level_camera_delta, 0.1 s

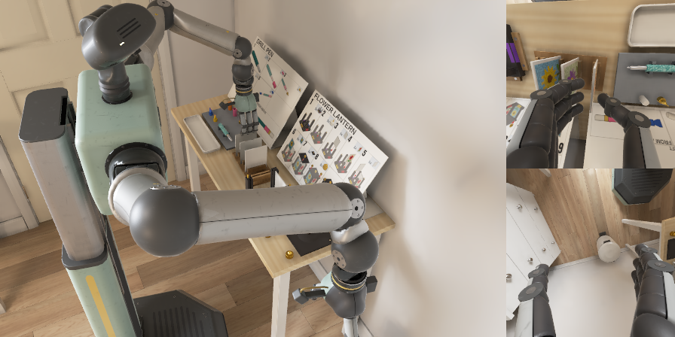R 165 854 492, 0 100 0, -24 0 97, 126, tips 0 -75 145, 23 74 147, 0 74 147, -23 74 147. L -28 1077 1419, 4 99 -11, -37 12 92, 20, tips 0 20 145, 23 -18 146, 0 -18 147, -23 -18 147. Base. Camera 1209, 0 67 74, 100 0 0

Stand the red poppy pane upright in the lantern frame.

R500500500 L499516499500499500497t500499500i500500500m500502500r500501500 B500500500
